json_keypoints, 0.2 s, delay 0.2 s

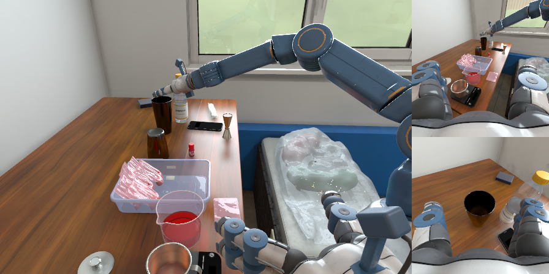R 668 -624 958, 75 -53 -41, -57 -82 0, 115, tips 0 -72 116, 15 71 117, -15 71 117. L 384 105 1038, 45 -89 -7, -89 -45 2, 115, tips 0 72 116, 15 -71 117, -15 -71 117. Camera 457 319 1260, 8 -88 -47, -100 -8 -1
{"right": {"points": [578.1, -560.7, 1007.0, 706.4, -568.6, 958.0, 629.2, -678.9, 958.4], "thumb": [0.0, -71.8, 115.7], "index": [15.2, 70.5, 117.4], "middle": [-15.2, 70.5, 117.4]}, "left": {"points": [330.3, 212.2, 1045.9, 323.7, 75.0, 1039.2, 443.9, 135.3, 1036.0], "thumb": [0.0, 72.0, 115.6], "index": [15.2, -70.7, 117.3], "middle": [-15.2, -70.7, 117.3]}}

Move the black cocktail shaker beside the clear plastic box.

{"right": {"points": [578.4, -560.7, 990.8, 706.7, -568.6, 941.8, 629.5, -678.8, 942.2], "thumb": [0.0, -71.6, 115.8], "index": [15.3, 70.4, 117.4], "middle": [-15.3, 70.4, 117.4]}, "left": {"points": [330.9, 212.2, 1029.4, 324.4, 74.9, 1022.7, 444.6, 135.4, 1019.4]}}
